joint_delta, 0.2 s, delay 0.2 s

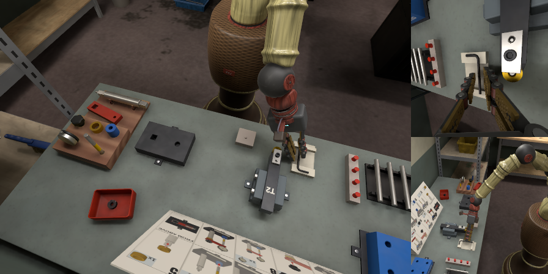R joints -25 25 29 91 57 33 149, 557 385 39, 2 50 -86, 13 -86 -50, 18. Torso joints 228. Base. Camera 952 273 630, -45 -25 -86, -46 89 -1

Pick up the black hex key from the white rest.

R495507506493512493491495 B500500500
